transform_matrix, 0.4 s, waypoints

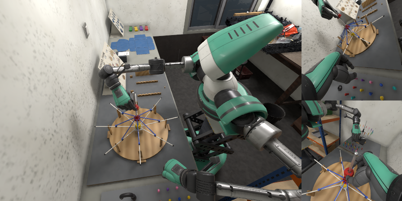R 523 21 267, -41 -6 -91, -18 98 1, 15, tips 15 24 124, 15 64 126, 7 45 65, -10 42 58, -21 41 53. L 384 345 173, 0 0 -100, -56 83 0, 4, tips 15 -33 125, 15 -61 126, 7 -44 74, -10 -40 66, -21 -39 60. Base. Camera 494 516 826, -8 -68 -73, -99 14 -2
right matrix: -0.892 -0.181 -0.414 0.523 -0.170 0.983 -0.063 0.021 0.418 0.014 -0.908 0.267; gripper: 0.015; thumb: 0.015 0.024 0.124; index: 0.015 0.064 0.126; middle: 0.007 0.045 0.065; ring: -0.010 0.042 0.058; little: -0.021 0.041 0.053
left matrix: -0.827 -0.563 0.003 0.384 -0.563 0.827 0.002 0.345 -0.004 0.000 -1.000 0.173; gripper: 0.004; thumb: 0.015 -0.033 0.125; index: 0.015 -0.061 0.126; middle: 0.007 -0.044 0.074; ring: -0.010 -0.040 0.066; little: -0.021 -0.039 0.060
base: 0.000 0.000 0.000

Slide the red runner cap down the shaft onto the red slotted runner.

right matrix: -0.823 -0.422 -0.379 0.522 -0.388 0.906 -0.167 0.023 0.414 0.010 -0.910 0.231; gripper: 0.000; thumb: 0.016 0.032 0.122; index: 0.016 0.057 0.125
left matrix: -0.827 -0.563 0.003 0.384 -0.563 0.827 0.001 0.345 -0.003 -0.001 -1.000 0.173; gripper: 0.005; middle: 0.007 -0.044 0.073; little: -0.021 -0.039 0.059
